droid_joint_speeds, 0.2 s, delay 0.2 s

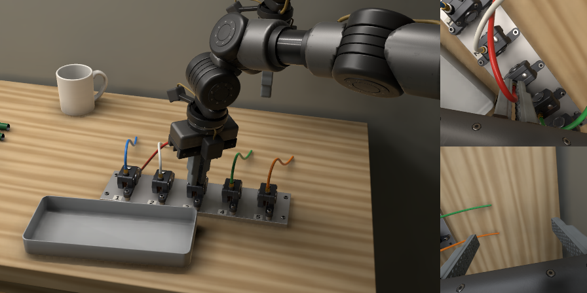R joints 111 -23 135 90 54 19 -155, 579 -257 151, 0 0 -100, 0 -100 0, 110. L joints 85 -20 -134 23 -57 33 95, 678 -1 66, 12 -7 -99, -79 -61 -6, 7. Torso joints 807. Camera 508 917 753, 12 -83 -55, -99 -16 4

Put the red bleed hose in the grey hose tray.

[-0.01, -0.01, 0.00, 0.00, -0.01, -0.01, 0.00, 0.00, -0.05, -0.04, 0.05, -0.14, -0.08, -0.01, 1.97, 1.00, 0.006]
